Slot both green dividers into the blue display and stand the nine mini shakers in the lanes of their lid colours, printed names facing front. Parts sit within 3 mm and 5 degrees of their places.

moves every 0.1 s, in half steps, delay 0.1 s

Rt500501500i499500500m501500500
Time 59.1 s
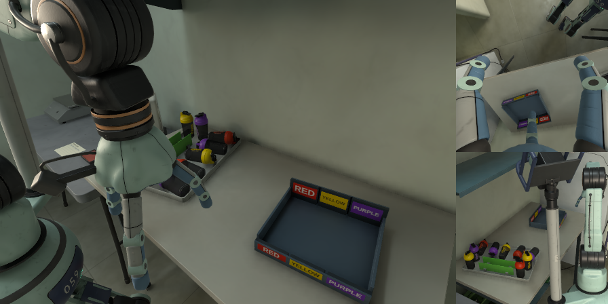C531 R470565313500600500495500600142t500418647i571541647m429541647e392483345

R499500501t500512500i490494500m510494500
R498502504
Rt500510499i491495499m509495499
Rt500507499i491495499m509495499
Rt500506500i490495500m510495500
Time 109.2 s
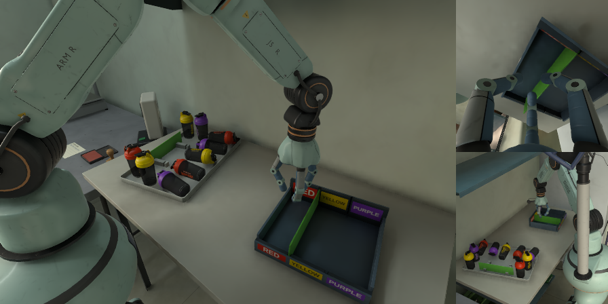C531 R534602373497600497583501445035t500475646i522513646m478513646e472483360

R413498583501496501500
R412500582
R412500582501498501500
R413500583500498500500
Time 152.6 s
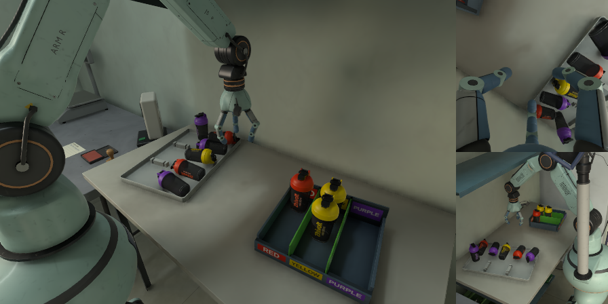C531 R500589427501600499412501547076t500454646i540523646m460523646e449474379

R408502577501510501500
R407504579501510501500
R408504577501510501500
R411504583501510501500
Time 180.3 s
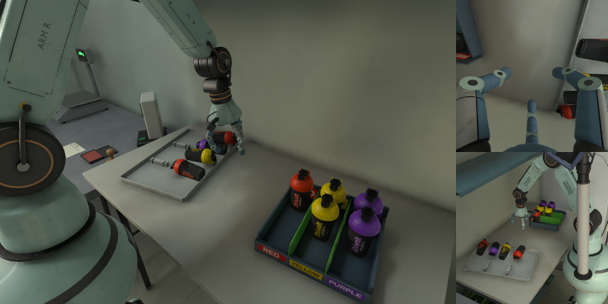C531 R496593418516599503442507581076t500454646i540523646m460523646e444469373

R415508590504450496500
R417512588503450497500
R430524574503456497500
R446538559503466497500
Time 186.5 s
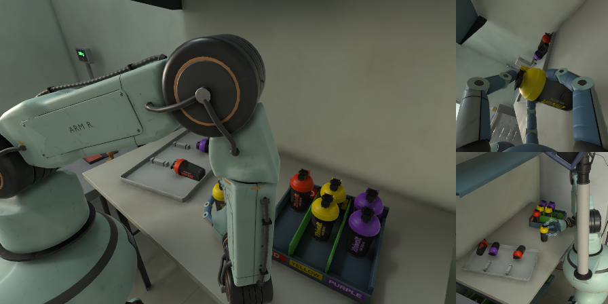C531 R492606375482500598500600500057t500463646i533516646m468517646e496520321

R506498473496496501500t500491500i508506500m492506500
R508494455490490501500t500491500i506505500m494505500
R511486458479478503500t500495500
R511478474466464504500t500499500i501502500
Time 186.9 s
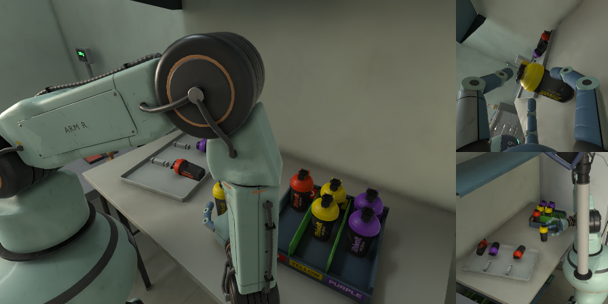C531 R493606370479503598500600497073t500455647i539521646m462522646e495518317

R507472493452452503500t500501500
R504468507439446498500
R502468514434448489500
R502468520433450479500
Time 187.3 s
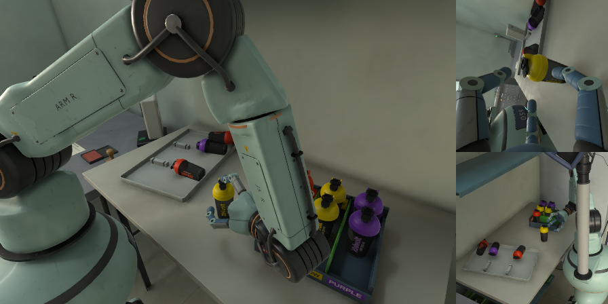C531 R494601366449534579505593463076t500454647i540523646m460523646e489502328

R499472523435454467500
R497474527440460457500
R494476529446466446500
R491480532455468435500
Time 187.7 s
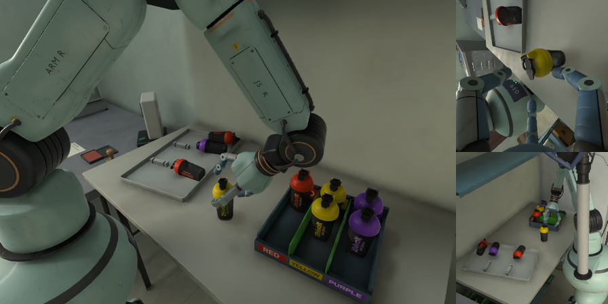C531 R493596370443576533541560431076t500454647i540523646m460523646e474482348

R490484533470472433500
R490490531482476435500
R493494525490482447500
R495496518496488466500
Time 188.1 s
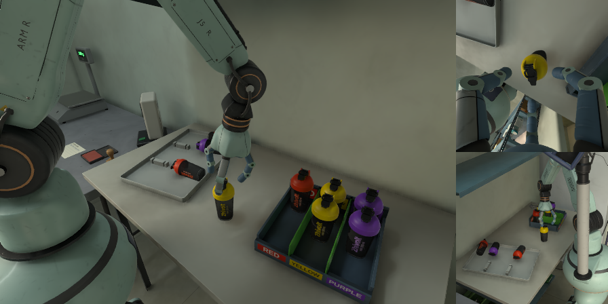C531 R492594376483599502573514433076t500454647i540523646m460523646e449466357

R498498510498494483500
R501500501500498494500
hold
hold
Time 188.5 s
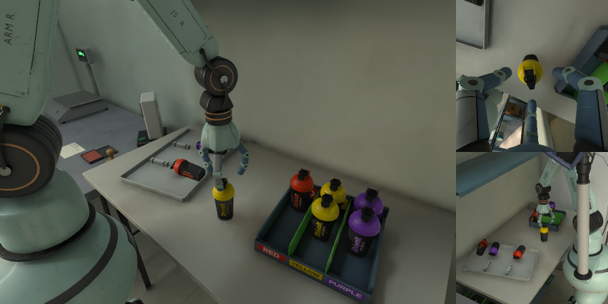C531 R492593379500600500578500437076t500454647i540523646m460523646e442463357

R496520501t500505500i496498500m504497500
R493538501
R494546503t500505500i496498500m504498500
R499546501t500505500i496498500m504498500
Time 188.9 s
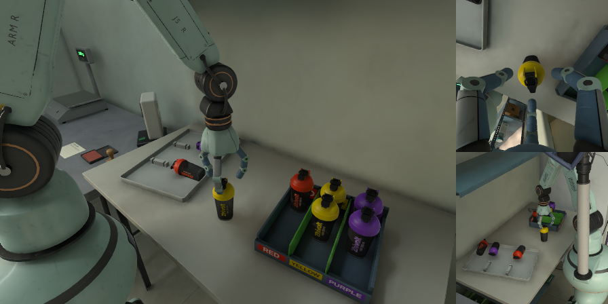C531 R492597379500600500578500437070t500457647i537522646m463521646e445464359

R500538500t500505500i496498500m504498500
R499530499t500505500i496498500m504498500
R499516499t500505500i496497500m504498500
Rt500505500i496497500m504498500
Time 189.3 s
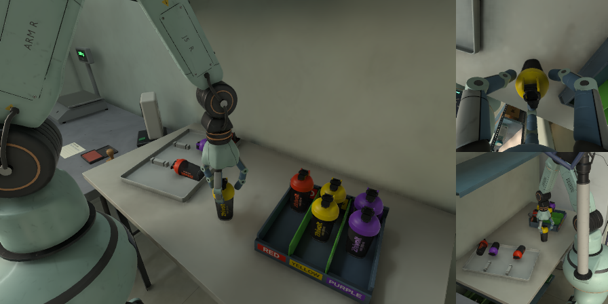C531 R491606379500600500578500437060t500463647i533520646m467519646e451468362

Rt500505500i496497500m504498500
Rt500502499i497498499m503498499
Rt500506498i492495498m508495498
Rt500510497i487492496m513492496
R500494500t500511496i486492495m514492495
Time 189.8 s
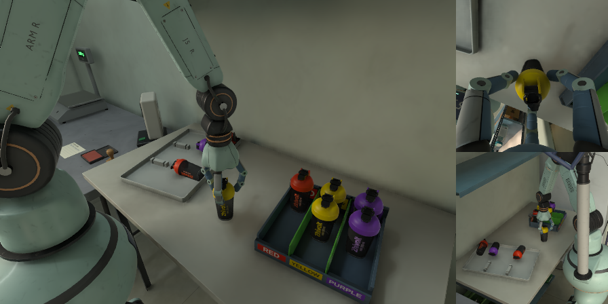C531 R491606379500600500578500437054t500466647i531518646m469518646e451468362

R501468499
R507440496500502500500t500511497
R526418482500508500500
R549410464500516500500
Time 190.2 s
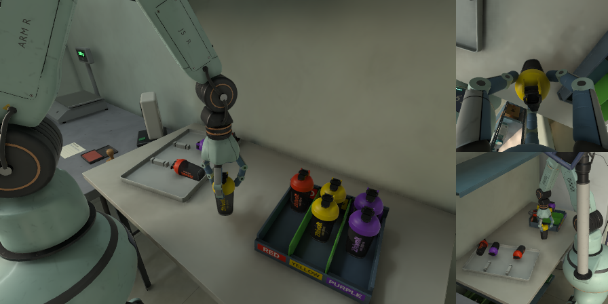C531 R492599378500600500578500437052t500467646i530518646m470517646e447465359

R572432443499524501500
R591464431499530501500
R602488425500532500500
R605498422499532499500
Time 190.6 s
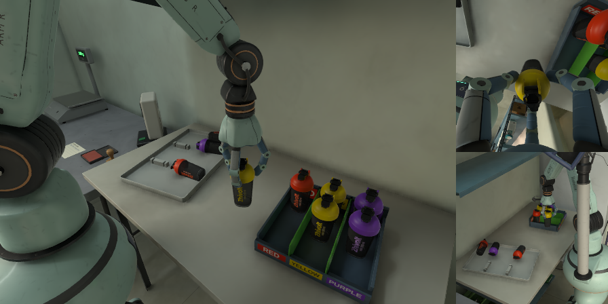C531 R506585367499600500566501425052t500467646i530517646m470517646e445463353

R603502420499534499500
R602504422499534499500
R592510428499530499500
R578518440499524499500
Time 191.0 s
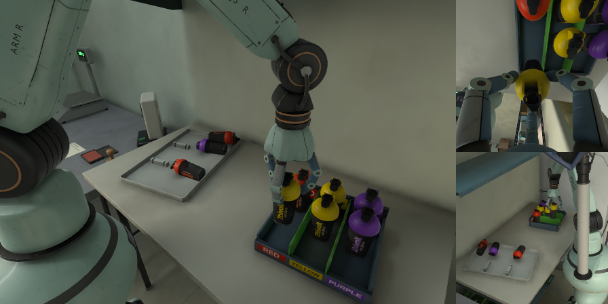C531 R529584350499600501545501411052t500467646i530518646m470517646e459470347

R549542462499516499500
R522562483499508499500
R507562496
R501550499
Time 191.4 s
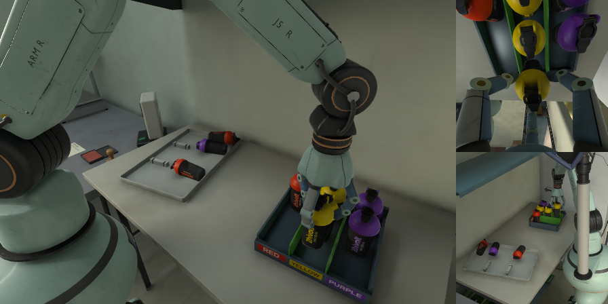C531 R540593341499600500533501406052t500467646i530517646m470517646e471479343

R500530500
hold
R499500501
hold
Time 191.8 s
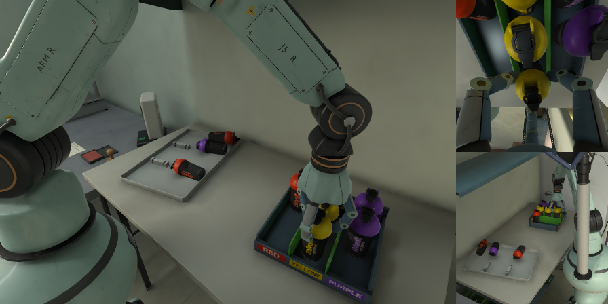C531 R541600341500600500533500406052t500467646i530517646m470517646e474482343

R500502500
R501508501
R503516503501498499500
R503514503
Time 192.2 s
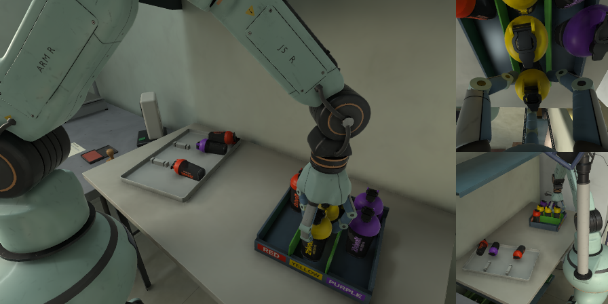C531 R541600341500600500533500406052t500467646i530517646m470517646e474482343

R500508500
R500504500
hold
hold
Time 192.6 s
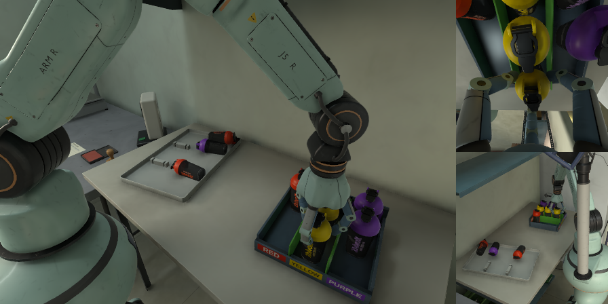C531 R541603341500600501534501406052t500467646i530517646m470517646e475483343

hold
Rt500505498i493496498m507496498
Rt500499500i499500500m501500500
Rt500498500i502501500m498501500
Rt500496500i503502500m497502500
Rt500489500i509505500m491505500
Rt500489500
Rt500493500i506503500
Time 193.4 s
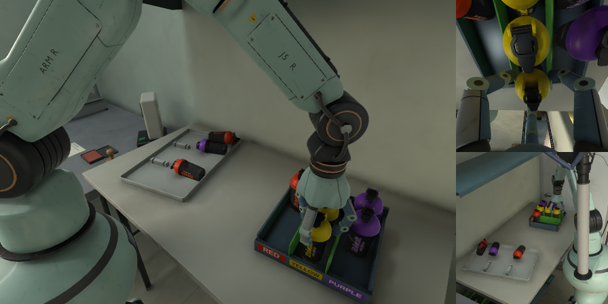C531 R541603341500600501534501406063t500461646i534520646m466520646e475483343

Rm498501500
R499482501
R498452504500498500500
R490434519500496500500
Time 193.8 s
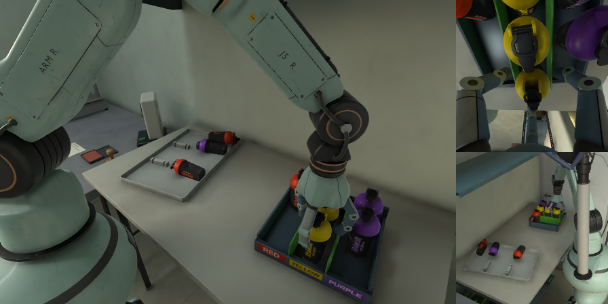C531 R541601341500600501534501406075t500454646i540523646m460523646e475482343

R477432543499492501500
R461450570499486501500
R448482592501480501500
R443504605501478501500
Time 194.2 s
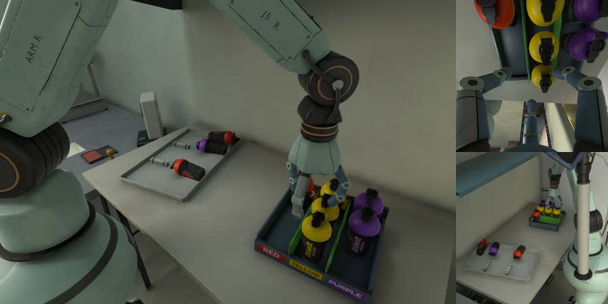C531 R536588350500600500540500408076t500454646i540523646m460523646e465474347

R442510609500476500500
R440512610500476500500
R439512609501478501500
R439512609501478501500
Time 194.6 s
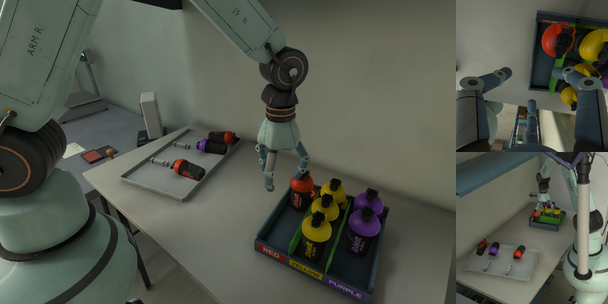C531 R523590374501600500556500417076t500454646i540523646m460523646e458471357

R441514607501476501500
R442514609501476501500
R442514609501478501500
R439514611503478500500
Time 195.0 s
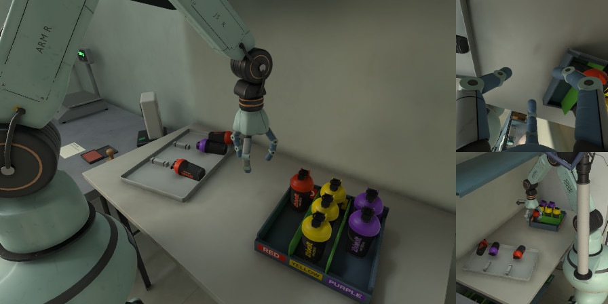C531 R510592397500600500569500428076t500454646i540523646m460523646e454471367

R439514609503478500500
R441512607501476501500
R442512609501476501500
R442514612501478501500
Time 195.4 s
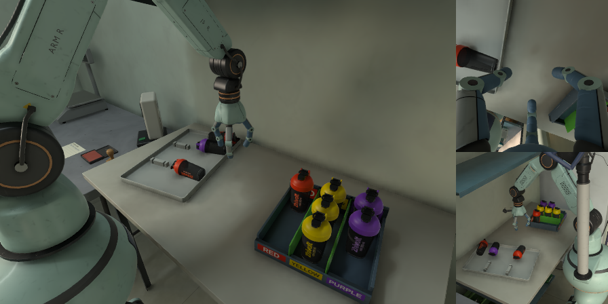C531 R497595421500600500581500441076t500454646i540523646m460523646e450474378

R440514610501478501500
R440514610503476500500
R441514607503476500500
R445514603501478501500
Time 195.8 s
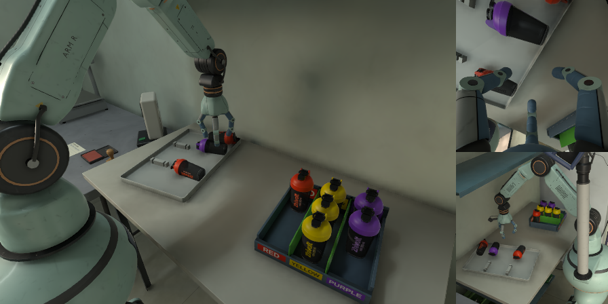C531 R483598446500600500590500456076t500454646i540523646m460523646e446480391

R448516595503480503500
R462522572504486507500
R479532540505492512500
R495528515505498512500
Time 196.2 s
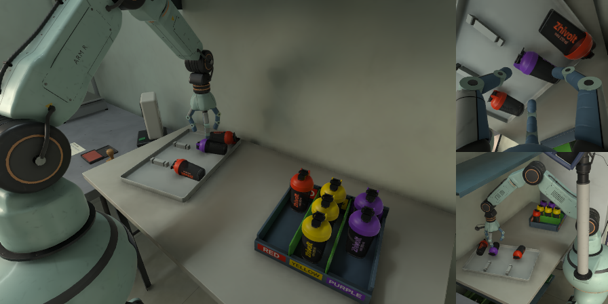C531 R472602466497600500595503470076t500454646i540523646m460523646e443488402

R501514504504500507500
hold
hold
R497520497501500501500t500505500i496498500m504498500
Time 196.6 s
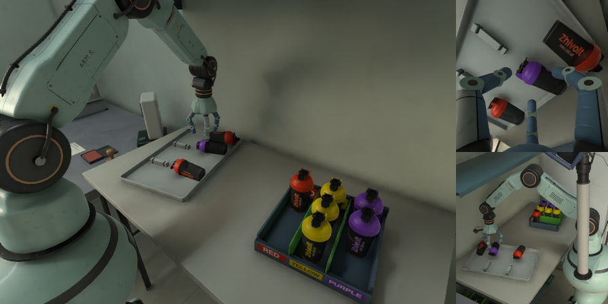C531 R471606468492600503595509471076t500454646i540523646m460523646e445492404

R496540496501502504500
R496550498t500505500i496498500m504498500
R497548500t500505500i496498500m504498500
R496540501t500505500i496498500m504498500
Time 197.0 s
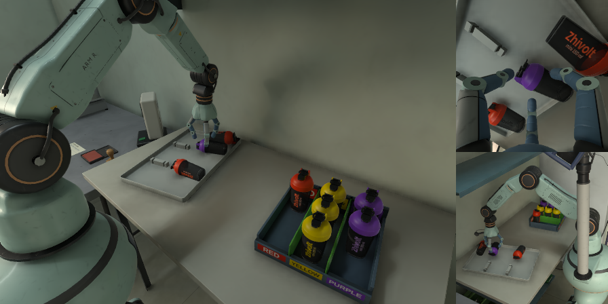C531 R470613468490599503595511470068t500459646i537521646m464521646e446495406

R497530500t500505500i496498500m504498500
R497516500t500505500i496498500m504498500
Rt500499500i499500500m504498500
Rt500502500i497499500m502499500
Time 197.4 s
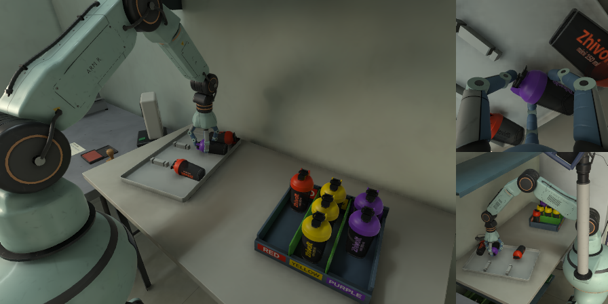C531 R470619468490599503595511470059t500464647i533519647m467519646e447499408

Rt500506498i492495498m507496498
Rt500511497i486492496m513493496
Rt500511497i485492496m514492496
R501496499i486492496m514492496
R504474496497496500500
